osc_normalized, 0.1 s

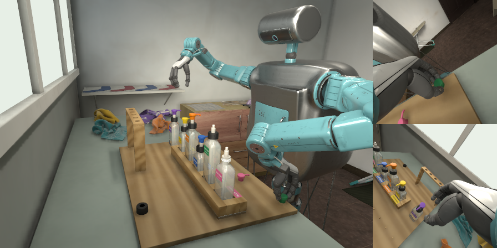R 391 -342 312, -6 19 -98, 95 32 0, 44, tips 15 17 124, 24 77 125, 6 76 126. L 254 245 40, 0 0 -100, 98 18 0, 20, tips 16 -30 124, 24 -65 125, 6 -64 125. Base. Camera 749 745 447, -32 -90 -28, -94 33 2

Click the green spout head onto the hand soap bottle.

[0.000, 0.000, 0.000, 0.000, 0.000, 0.000, 0.08, 0.000, 0.000, 0.000, 0.000, 0.000, 0.000, 0.000, 0.000, 0.000, 0.000, 0.000, 0.026, 0.000, 0.000, 0.000, 0.92, 0.000, 0.000, 0.000, 0.000, 0.000, 0.000, 0.000, 0.000, 0.000, 0.000, 0.000, 0.000]
